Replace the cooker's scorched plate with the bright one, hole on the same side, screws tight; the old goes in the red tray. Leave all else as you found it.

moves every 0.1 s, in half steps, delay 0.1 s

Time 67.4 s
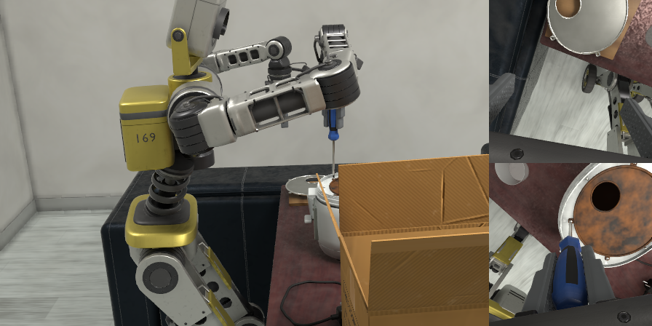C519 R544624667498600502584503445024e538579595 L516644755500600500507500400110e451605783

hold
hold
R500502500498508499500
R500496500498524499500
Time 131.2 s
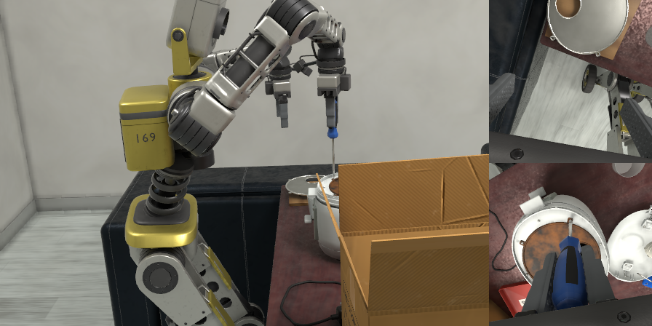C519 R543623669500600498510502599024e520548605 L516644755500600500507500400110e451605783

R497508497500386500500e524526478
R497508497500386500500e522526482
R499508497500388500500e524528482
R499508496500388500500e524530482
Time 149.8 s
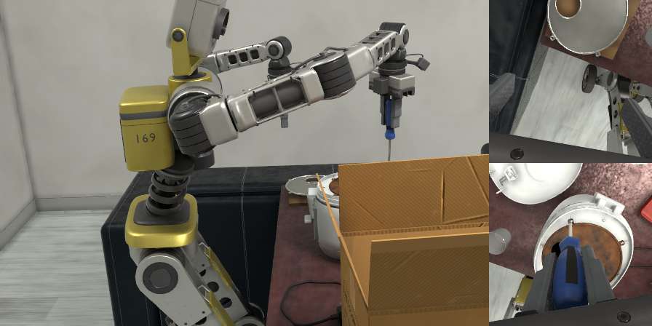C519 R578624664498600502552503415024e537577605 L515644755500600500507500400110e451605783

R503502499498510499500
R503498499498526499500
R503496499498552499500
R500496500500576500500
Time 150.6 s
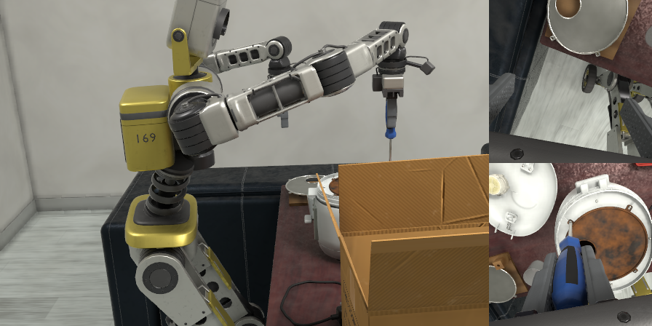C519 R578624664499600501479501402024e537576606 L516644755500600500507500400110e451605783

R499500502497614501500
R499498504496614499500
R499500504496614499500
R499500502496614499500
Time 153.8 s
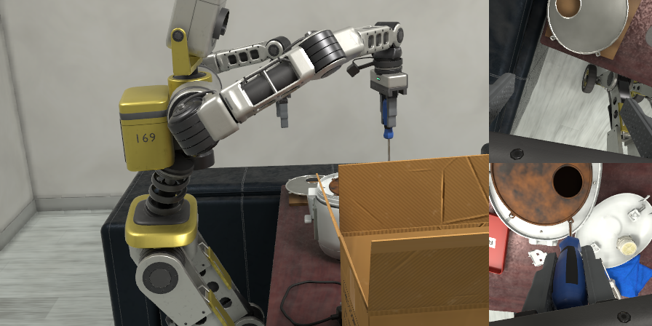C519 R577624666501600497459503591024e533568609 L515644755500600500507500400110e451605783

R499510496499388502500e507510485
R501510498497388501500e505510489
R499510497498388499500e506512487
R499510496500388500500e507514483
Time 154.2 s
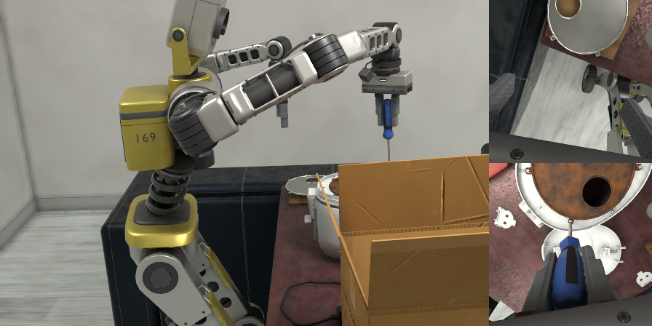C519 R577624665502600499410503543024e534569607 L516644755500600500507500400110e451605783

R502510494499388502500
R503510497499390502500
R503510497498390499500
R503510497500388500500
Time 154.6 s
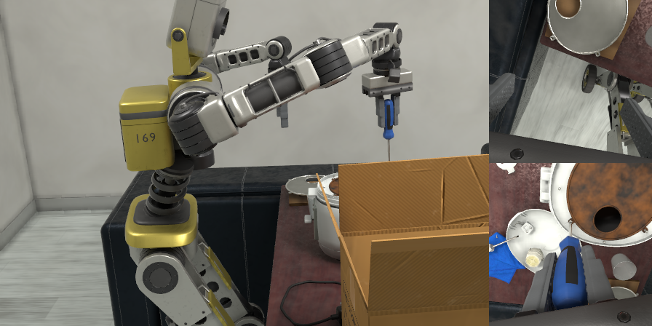C519 R577624665502600501410503456024e536572604 L516644755500600500507500400110e451605783

R503510497500388500500
R505510497498388499500
R504510499498388499500
R504510499498388499500
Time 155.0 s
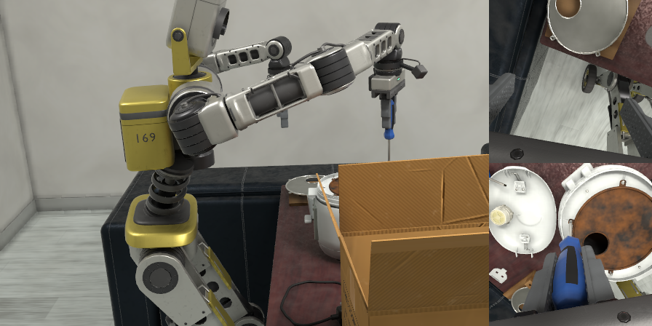C519 R577624664501600503460503408024e537575603 L515644755500600500507500400110e451605783

R504510499500390500500e503510505
R504510499500402500500
R504510501498420499500
R502510501498452499500
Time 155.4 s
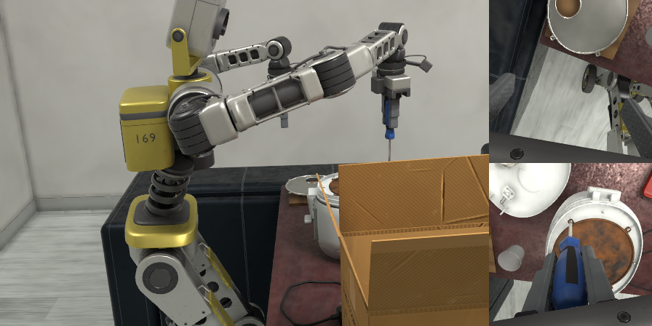C519 R578624664499600503541503409024e537577605 L515644755500600500507500400110e451605783

R502510501500480500500
R503510499500494500500
hold
R500510500498500499500
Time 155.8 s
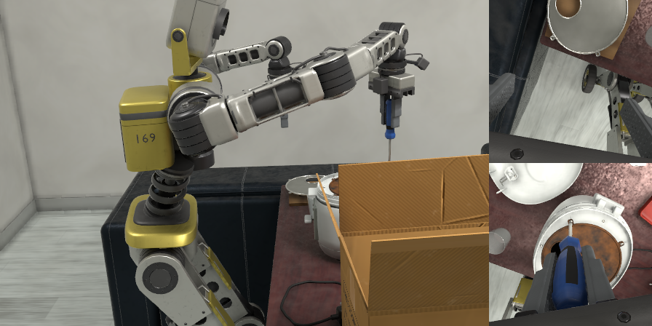C519 R578624664498600503553503415024e537577605 L515644755500600500507500400110e451605783

R500504500498508499500
R503498499500522500500
R503498499499550502500
R501498498497578501500
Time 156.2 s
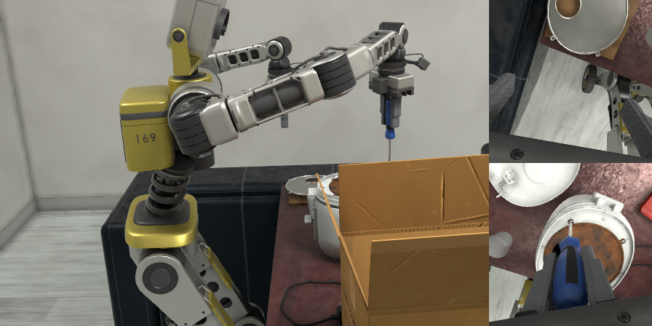C519 R578624664499600502542503409024e537577605 L516644755500600500507500400110e451605783

R500498500497596501500
R499498502499606502500
R499500502499612502500
R500502500497614503500e494486505
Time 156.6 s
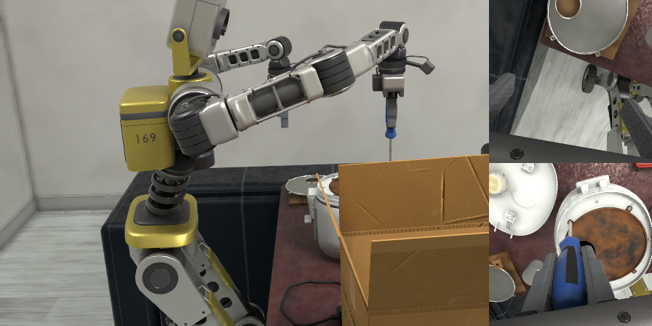C519 R578624664499600502481502402024e537576605 L516644755500600500507500400110e451605783

R500500500497614503500
R502498501497614501500
R502500501497614501500
R500500500497614501500
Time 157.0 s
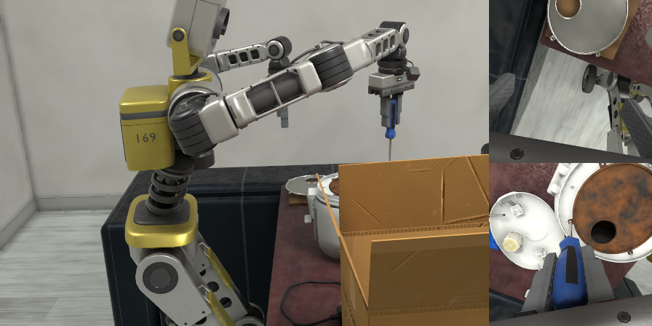C519 R578624664498600501414499450024e536573607 L516644755500600500507500400110e451605783

R500500500497612501500
R499500502497612501500
R499500502496614501500e494486513
R499500502496614501500
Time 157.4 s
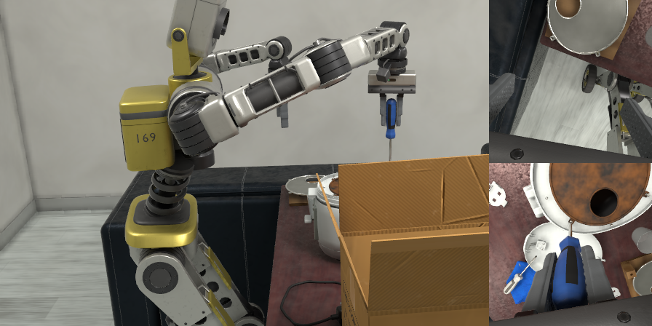C519 R579624665498600501405498531024e535572607 L516644755500600500507500400110e451605783

R501498503496614501500
R502500501497614501500
R500500500496612501500
R499500502496612501500e490484512
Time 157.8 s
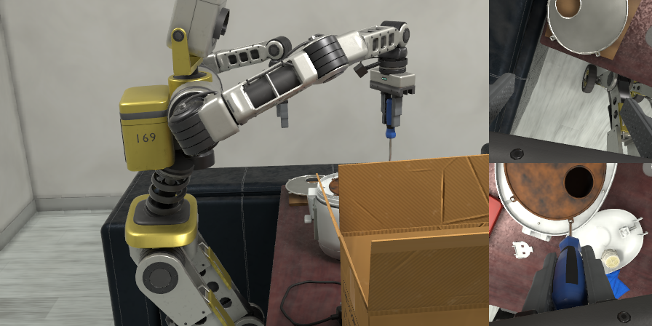C519 R579624665497600500460499592024e534569610 L516644755500600500507500400110e451605783

R499498502496614499500
R500498500496614499500
R500500500496614501500
R501500503496614501500
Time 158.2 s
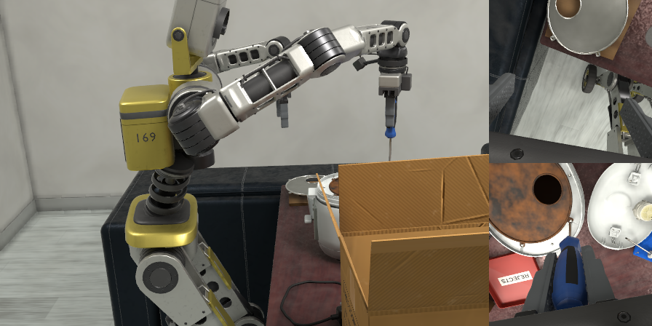C519 R579624665497600499542502591024e532566612 L516644755500600500507500400110e451605783

R499500502496612499500
R500500500496610499500
R500502500496600499500e497498503
R502502501498582499500
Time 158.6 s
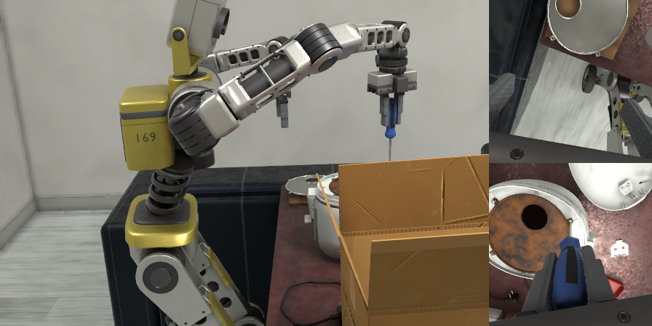C519 R579624665497600499595503530024e530564614 L516644755500600500507500400110e451605783

R500504500498548499500
R500504500500518500500
R500508500
R500512500
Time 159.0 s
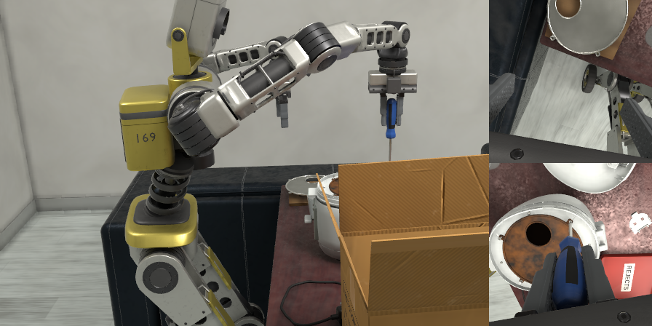C519 R579624665497600499600503490024e530564614 L516644755500600500507500400110e451605783

hold
hold
R500512500499474502500
R498512499500452500500
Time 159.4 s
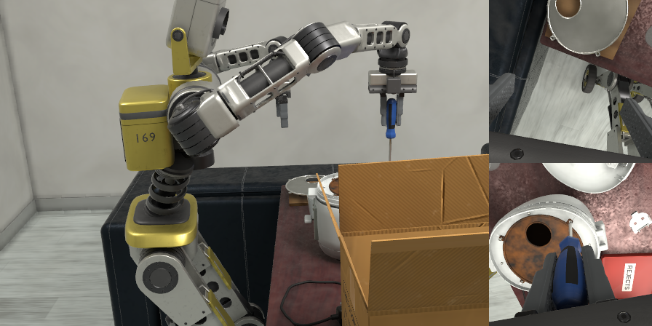C519 R579624665497600499600503492024e530564614 L515644755500600500507500400110e451605783

R492512498502462492500
R485512495504482489500
R489512496503480490500
R496512499499466497500
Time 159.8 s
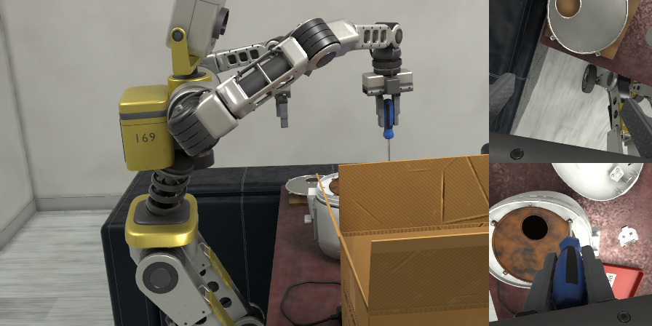C519 R577624665503600501599497514024e530561610 L515644755500600500507500400110e451605783

R507512504495446509500
R515512507493428515500
R509512505495410509500
R499512502499396502500
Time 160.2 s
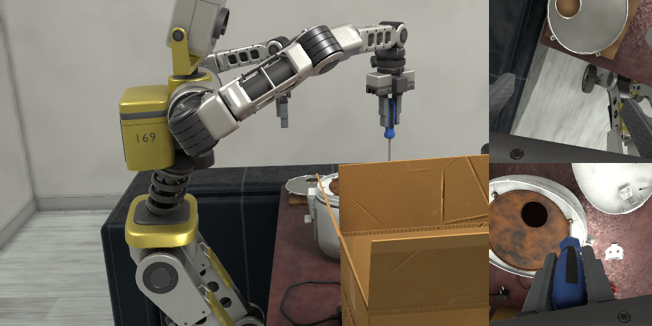C519 R578624666497600498584503554024e531565612 L516644755500600500507500400110e451605783

R496512501503388499500
R498512499502386501500
R497512501499388502500
R497512501499388502500
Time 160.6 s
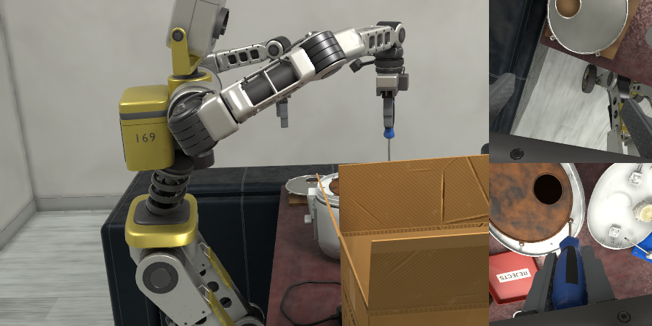C519 R578624666500600498511502599024e533568611 L515644755500600500507500400110e451605783

R498512499500386500500e505508489
R497512497500386500500e505506485
R499512497500388500500e507510485
R499512497499388502500e509514486
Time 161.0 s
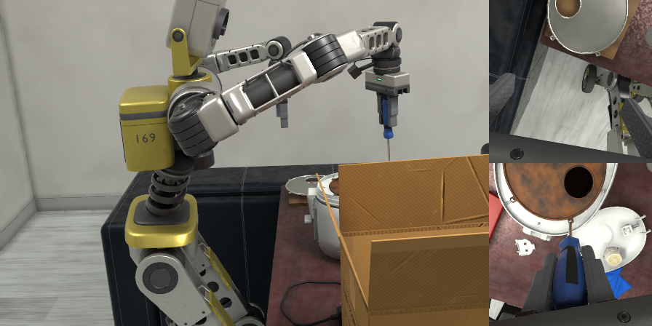C519 R577624666502600498443503582024e534569609 L515644755500600500507500400110e451605783

R499512497499388502500e509514486
R499512497499386502500
R501512496499386502500
R501512496499388502500
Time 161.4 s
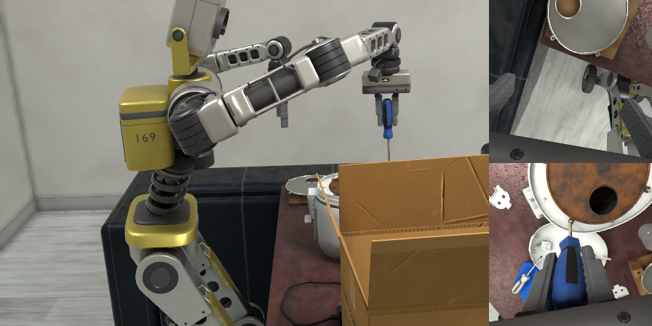C519 R577624665503600500401503516024e535571606 L515644755500600500507500400110e451605783

R501512496500388500500
R501512496500386500500
R503512497499386502500
R503512499499388502500
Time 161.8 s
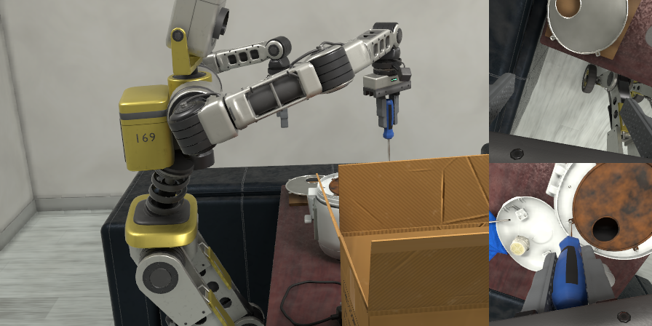C519 R577624664502600502420503439024e536574603 L515644755500600500507500400110e451605783

R503512499500388500500
R503512499500388500500
R504512499500388500500e503510503
R504512501498388499500
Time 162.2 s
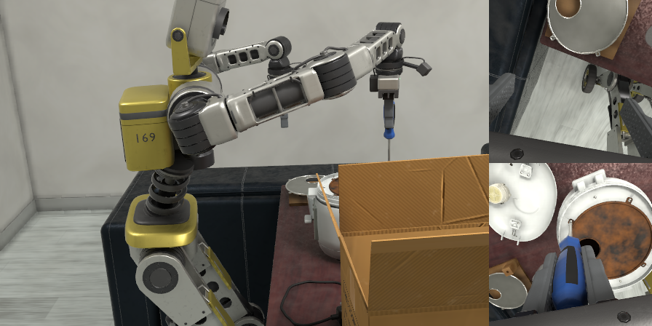C519 R578624664500600503498503400024e537577603 L515644755500600500507500400110e451605783

R502512501498400499500
R502512501500418500500
R502512501499450502500
hold
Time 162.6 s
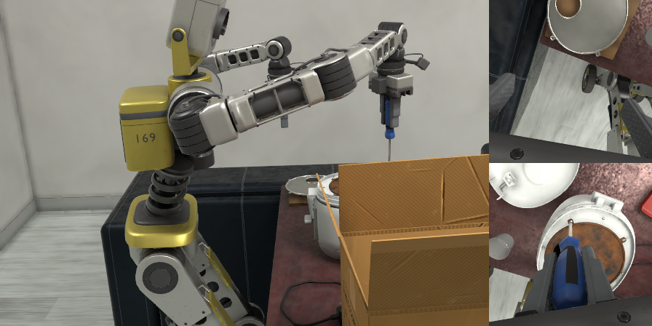C519 R578624664499600503550503414024e537578604 L515644755500600500507500400110e451605783

hold
hold
R500504500500508500500
R500500500499524502500
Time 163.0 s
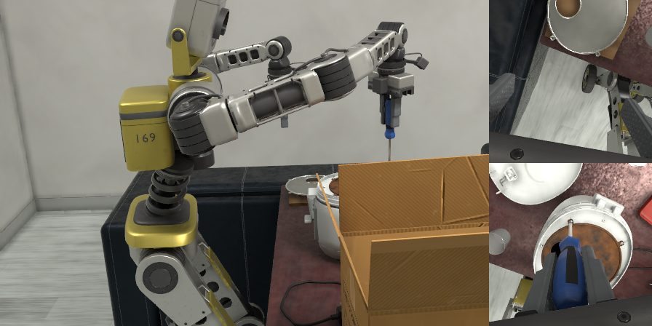C519 R578624664499600502550502414024e537578605 L516644755500600500507500400110e451605783

R501498498499550502500
R501498498499576502500
R500498500499596502500
R502498501497608501500
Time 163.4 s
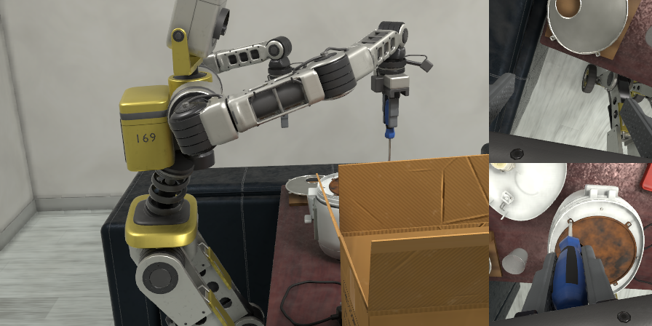C519 R578624664499600502501502400024e537577605 L516644755500600500507500400110e451605783

R502500501497612503500
R500500500497612503500
R500500500497614501500e495484503
R499500502497614501500
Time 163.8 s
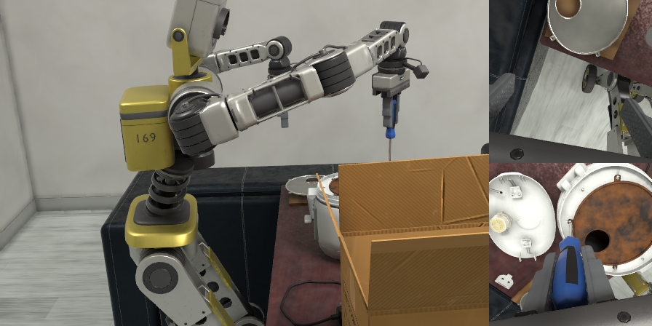C519 R578624664498600501426499433024e536575606 L516644755500600500507500400110e451605783

R499500502497614501500
R500500500497614501500
R500500500497614501500
R501500503497612501500
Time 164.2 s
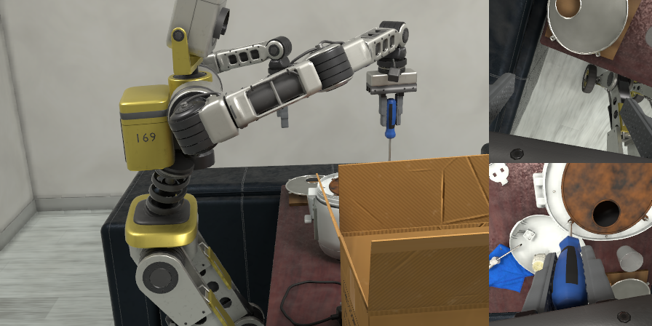C519 R578624665498600501401498511024e536573607 L516644755500600500507500400110e451605783

R501498503497612501500
R500498500496614501500
R500500500496614501500e493484510
R499500502496614501500
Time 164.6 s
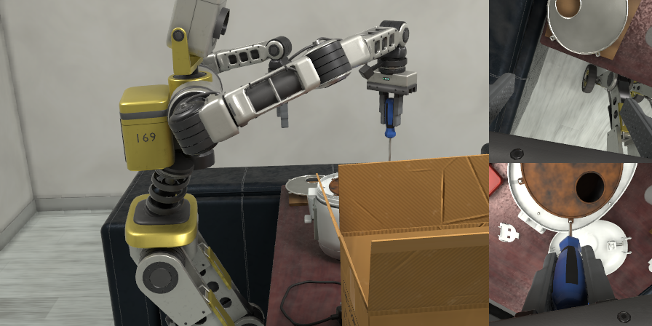C519 R578624665497600500442498581024e535571609 L516644755500600500507500400110e451605783

R499500502496614501500
R500500500496612501500
R502500501496612501500
R501500503496614499500
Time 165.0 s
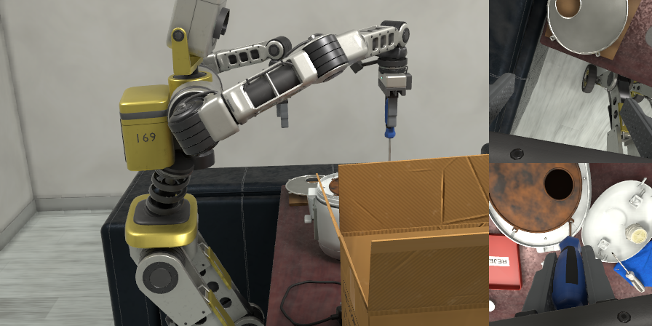C519 R578624665497600499522501598024e533569611 L516644755500600500507500400110e451605783

R499500502496614499500
R500500500496614499500e490484512
R500500500496614501500
R499498502496610499500
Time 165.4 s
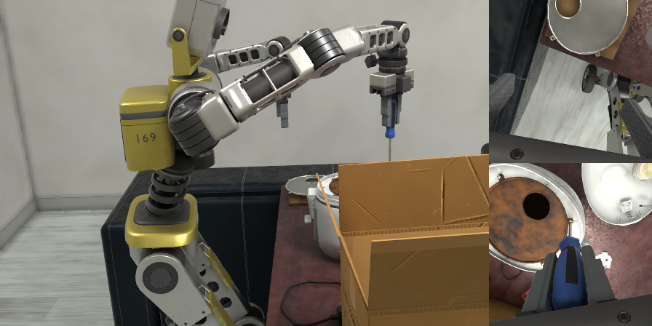C519 R579624665497600499582503557024e532567612 L516644755500600500507500400110e451605783

R500500500496600499500
R501502498498582499500
R502504501500548500500
R500504500500518500500
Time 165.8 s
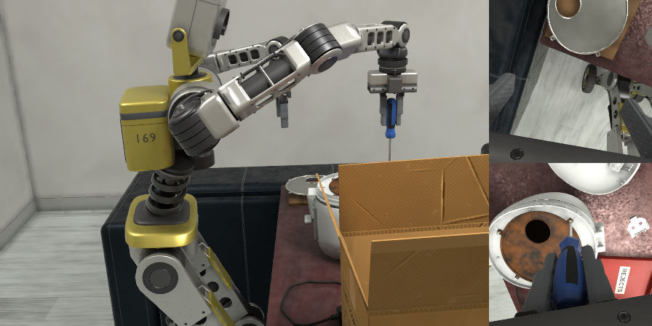C519 R579624665497600499600503494024e531565614 L516644755500600500507500400110e451605783

R500508500
R500512500
hold
hold
R500512500500476500500
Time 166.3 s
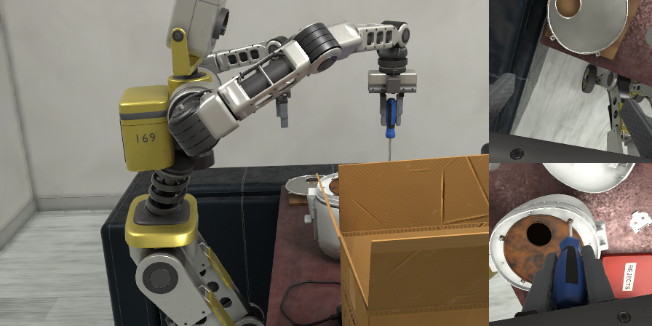C519 R579624665497600500599503490024e530564614 L515644755500600500507500400110e451605783

R500512500500458500500
R492512498502468494500
R485512495504484489500
R487512496503476490500
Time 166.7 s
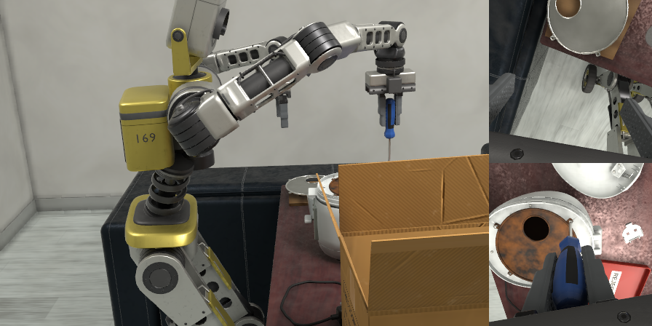C519 R577624665500600500600500509024e530564612 L515644755500600500507500400110e451605783

R496512499499458497500
R507512504495442509500
R515512507494428513500
R509512505495410509500
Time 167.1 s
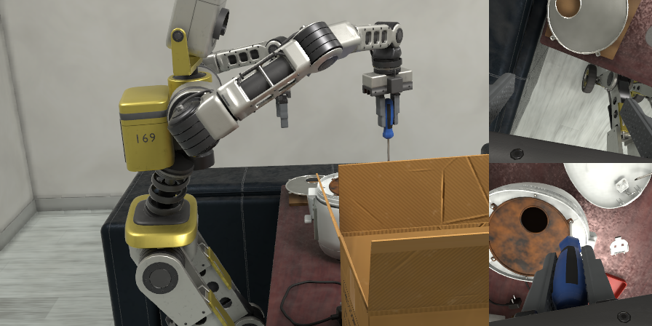C519 R578624665499600499588502547024e531565612 L516644755500600500507500400110e451605783

R499512502499394502500
R496512501502388501500
R498512499502388501500e507506492
R497512501499388502500
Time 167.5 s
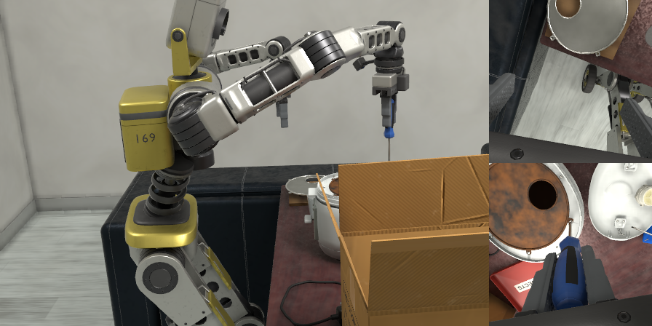C519 R578624666499600498540502592024e532567611 L515644755500600500507500400110e451605783

R497512501500388500500
R496512499500386500500
R499512497501386503500
R499512497499388502500
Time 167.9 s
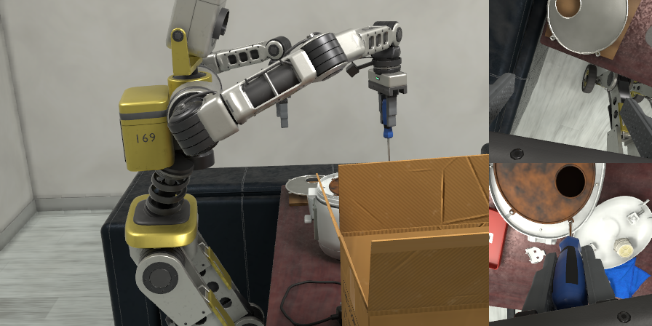C519 R577624666502600498461503592024e533568609 L515644755500600500507500400110e451605783

R499512497499388502500
R499512497499386502500
R499512497499386502500
R499512497499388502500
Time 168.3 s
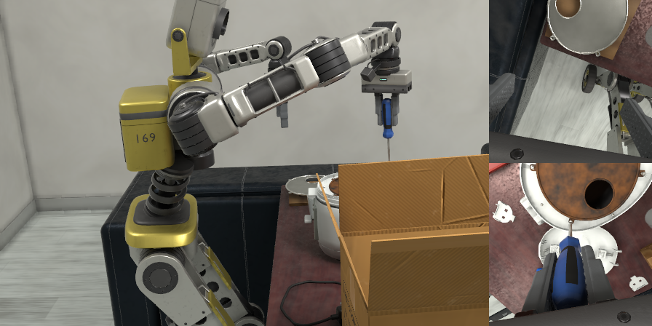C519 R577624665503600499403503526024e535571606 L515644755500600500507500400110e451605783

R499512496499388502500
R501512496499388502500e505512489
R501512496499388502500
R501512496499386502500
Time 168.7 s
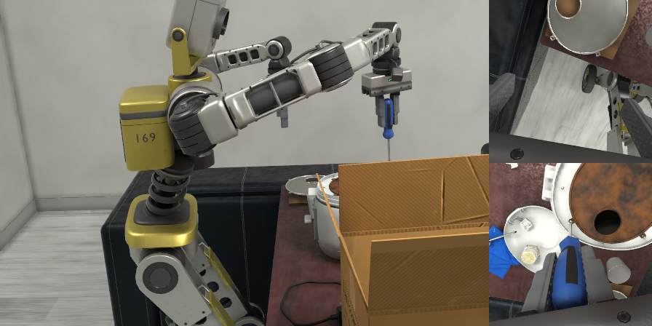C519 R577624665503600501410503457024e536573604 L515644755500600500507500400110e451605783

R503512499499386502500
R503512499499388502500
R503512499499388502500
R503512499499388502500
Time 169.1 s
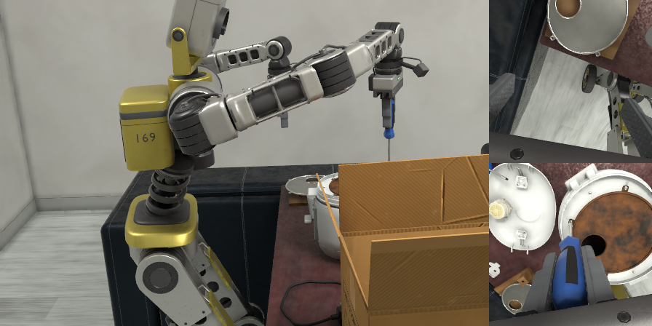C519 R577624664501600503469503405024e537576603 L515644755500600500507500400110e451605783

R502512501500390500500
R502512501498400499500
R502512501497418501500
R502512501499450502500
